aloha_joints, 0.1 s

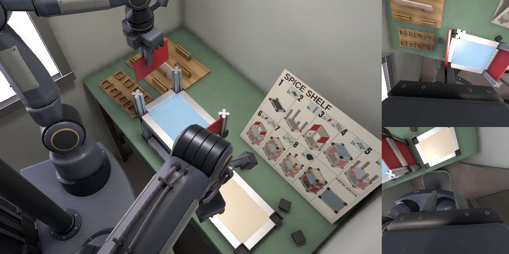R joints -55 -6 -23 103 -19 93 33, 303 -171 1144, 0 0 -100, 1 -100 0, 42. L joints 4 -4 10 100 -20 86 31, 347 280 1122, 0 1 -100, 41 -91 -1, 3. Torso joints 496. Base. Camera 211 -342 1746, 22 49 -85, 92 -40 0
[0.071, -0.071, 0.167, 1.737, -0.347, 1.509, 0.546, 0.03, -0.956, -0.096, -0.401, 1.804, -0.328, 1.617, 0.572, 0.38, 0.496, 0.000, 0.000, 0.000]

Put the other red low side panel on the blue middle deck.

[0.037, -0.062, 0.196, 1.754, -0.335, 1.508, 0.500, 0.00, -0.956, -0.097, -0.401, 1.804, -0.328, 1.617, 0.572, 0.38, 0.496, 0.000, 0.000, 0.000]
